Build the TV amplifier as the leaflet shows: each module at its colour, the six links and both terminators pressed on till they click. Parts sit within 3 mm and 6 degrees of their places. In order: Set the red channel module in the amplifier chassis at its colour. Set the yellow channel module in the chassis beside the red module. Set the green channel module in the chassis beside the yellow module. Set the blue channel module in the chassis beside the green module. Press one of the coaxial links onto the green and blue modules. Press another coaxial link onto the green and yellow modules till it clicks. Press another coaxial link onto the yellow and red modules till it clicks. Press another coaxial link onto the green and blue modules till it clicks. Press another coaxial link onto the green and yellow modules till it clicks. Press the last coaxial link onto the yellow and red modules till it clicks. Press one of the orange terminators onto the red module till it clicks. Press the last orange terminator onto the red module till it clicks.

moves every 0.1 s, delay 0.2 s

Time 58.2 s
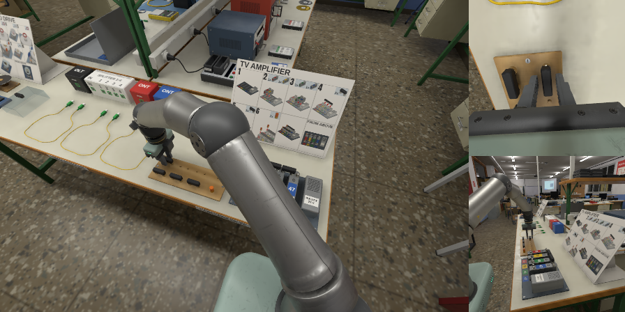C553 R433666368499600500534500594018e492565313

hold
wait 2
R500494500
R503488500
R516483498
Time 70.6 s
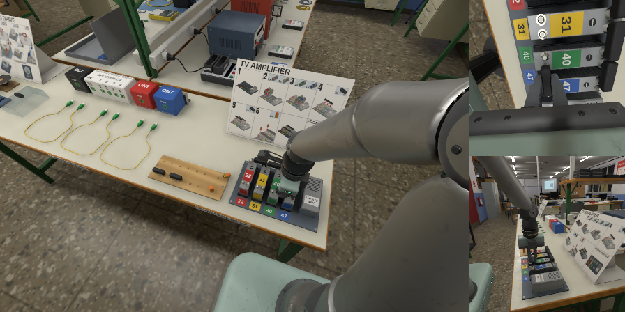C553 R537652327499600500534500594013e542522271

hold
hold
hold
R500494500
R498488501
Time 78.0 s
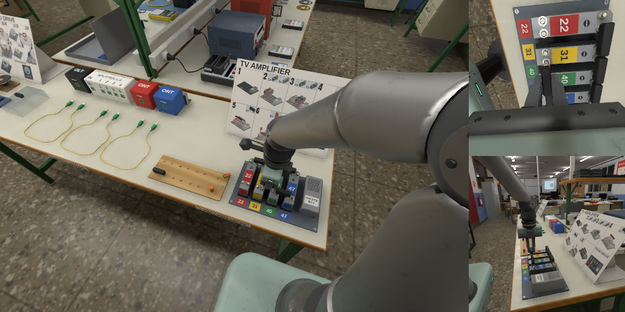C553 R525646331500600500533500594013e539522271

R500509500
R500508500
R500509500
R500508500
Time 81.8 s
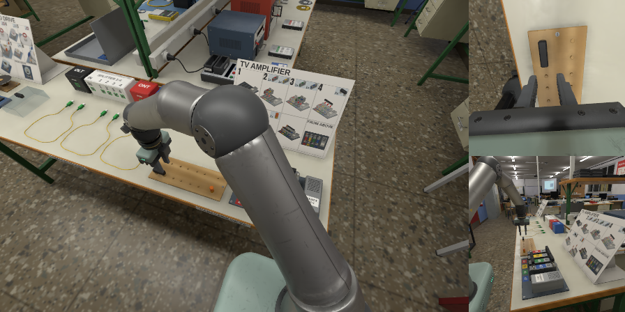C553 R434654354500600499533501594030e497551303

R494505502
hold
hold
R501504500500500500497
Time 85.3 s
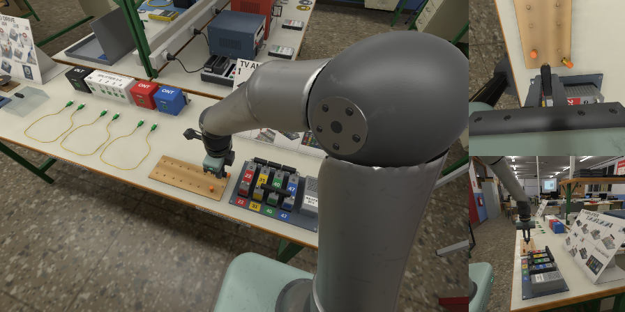C553 R489646341499600501533500594013e527527284

R539496491
R527500494
R515503497
R506503499
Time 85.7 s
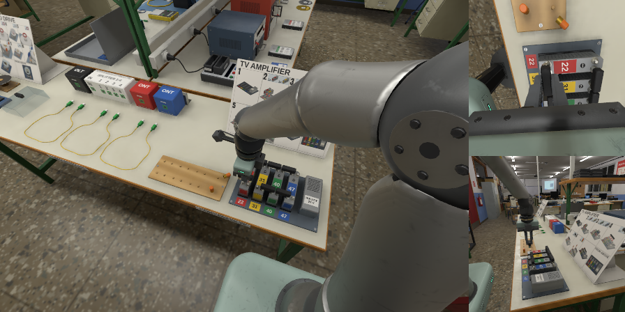C553 R509643336499600501533500594013e535523274

hold
R500500500500501500500
R500500500
R500501500
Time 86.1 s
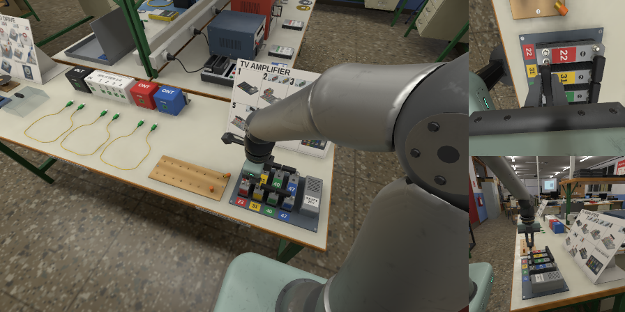C553 R513643335500600500533500595013e536523273

R501504500
R501509500
R501512500
R501513500
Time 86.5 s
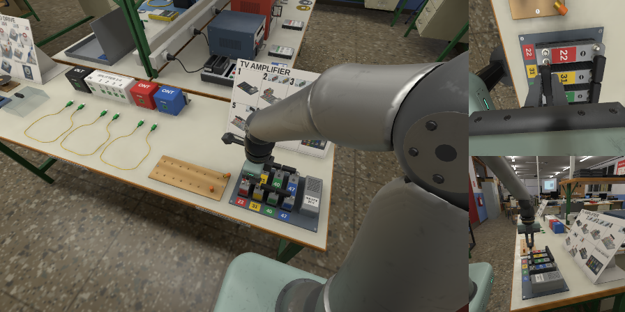C553 R513644335500600500533500594013e536523274

R500512500
R500509500
R500508501
R500508500
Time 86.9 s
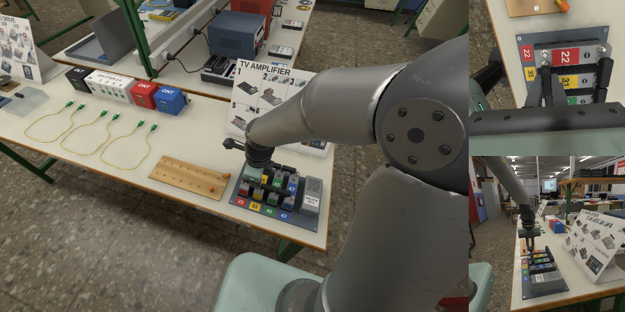C553 R513650335500600500534500594013e535524278

R500509500
R500512500
hold
hold
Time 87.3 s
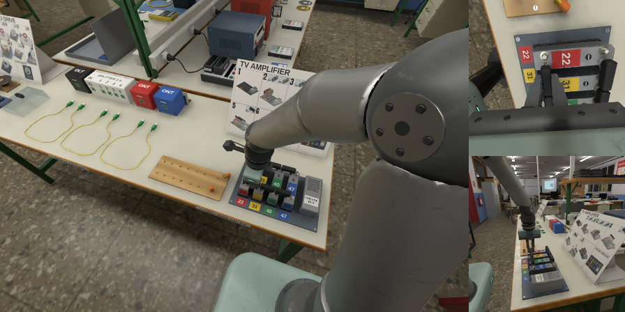C553 R513652336499600501534500594013e534525280

R500507500
R500504500
R500502500
R500501500500500500510
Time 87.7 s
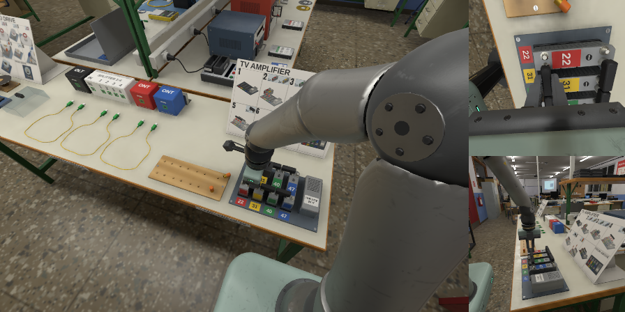C553 R513652335499600500534500594013e534525280

R500500500500500500508
hold
hold
hold
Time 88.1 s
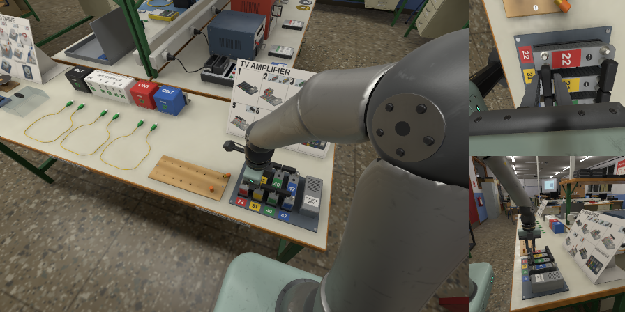C553 R513652335499600500534500594021e534525279

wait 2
R500494500
R498486500
R487479501
R473477503500500500505
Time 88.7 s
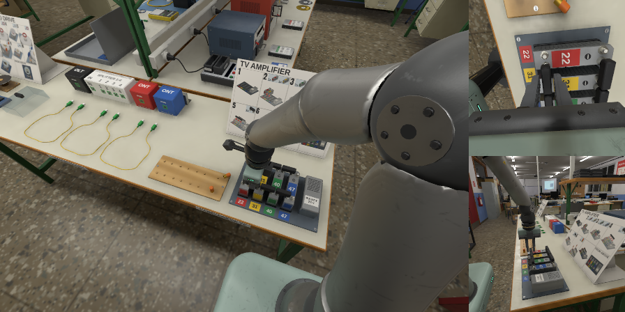C553 R513650335499600500534500594021e535524278

R459485503
R450496504500499500503
R446507505
R449515504
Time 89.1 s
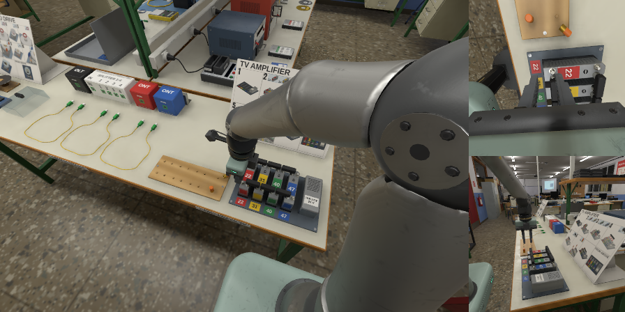C553 R499642336499600501533500594028e533523275

R460525503
R472532502500500500500
R486528501
R495518501
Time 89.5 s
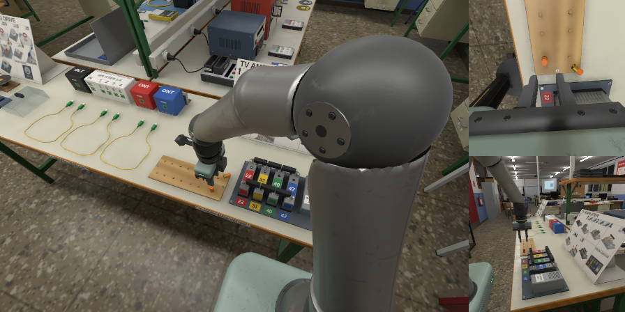C553 R480651338500600500533500595028e523529285

R500509500
hold
hold
hold
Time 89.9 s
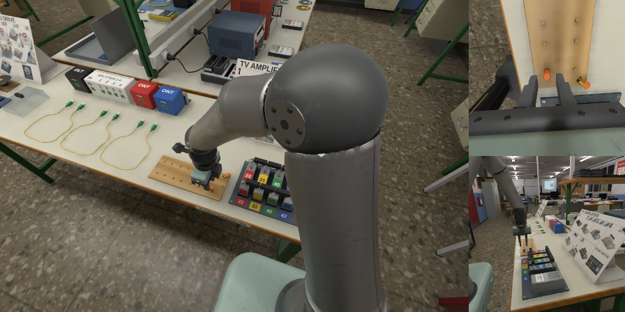C553 R477658338500600500533500595028e518533291

R500503500
R501508500
R501514500e499506510
R501518500
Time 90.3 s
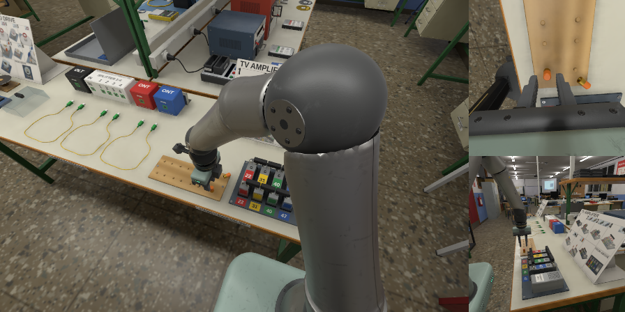C553 R477658338500600500533500595028e518533291

R500515500
R500509500
R500504500
hold
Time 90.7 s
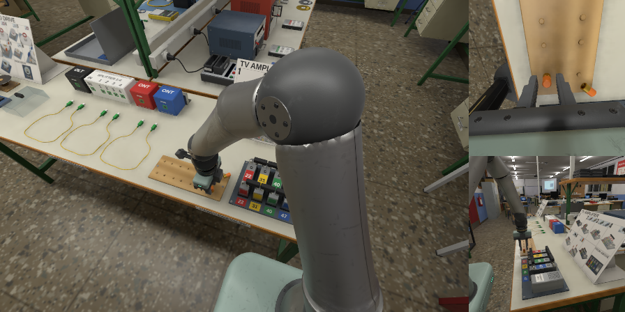C553 R477665338500600500533500595028e516536295

hold
R500500500500499500472
hold
hold
hold
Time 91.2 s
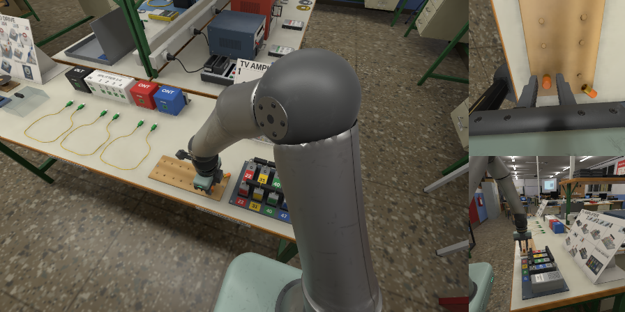C553 R477666338500600500532500595016e516536296

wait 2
R500494500
R502486500
R512477500
R524471500
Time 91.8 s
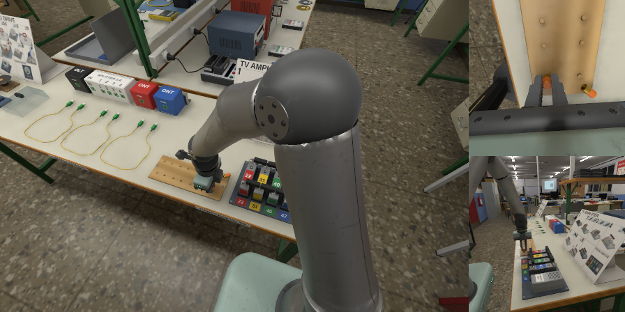C553 R478665338500600500532500595013e516536295

R535469500
R540470500
R540473500
R536478500
